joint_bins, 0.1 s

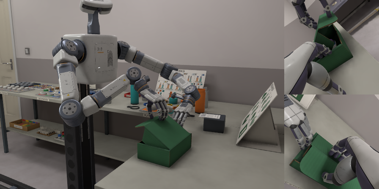R joints 33 25 -44 119 13 -92 46, 522 -92 951, 9 1 -100, 99 8 9, 47, tips 15 16 125, 21 77 125, 4 78 125, -13 75 122, -28 78 109. L joints 62 33 -83 74 124 -47 -77, 560 43 864, 1 -31 -95, 0 95 -31, 96, tips 15 12 123, 21 -102 125, 4 -106 125, -13 -107 121, -28 -104 102. Torso joints 743. Base. Camera 1060 -1052 1280, -53 82 -20, 84 55 0

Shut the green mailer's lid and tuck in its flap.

120 132 125 133 112 142 133 105 128 131 127 128 125 127 128 124 127 128 128 128 128 127 128 128 128 128 128 128 128 128 230 128 128 128 128 128 128 128 128 128 128 128 128 128 128 128 128 128 128 128
